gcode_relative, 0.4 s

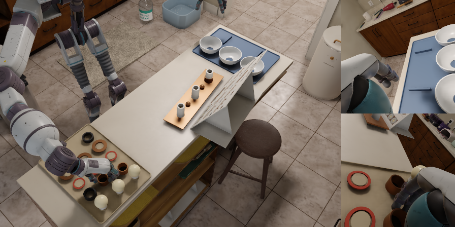R 863 -385 34, -1 0 -100, 39 92 0, 38, tips 21 28 153, 34 86 155, 9 88 154. L 382 612 194, 0 0 -100, -70 -71 0, 119, tips 22 14 152, 34 -130 153, 9 -130 155. Camera 1557 -551 1267, -50 38 -78, 60 80 0

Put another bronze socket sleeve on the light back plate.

T1 G91 G1 X-0.1 Y0.8 Z6.5 A0.0 B0.0 C0.0 S23.7
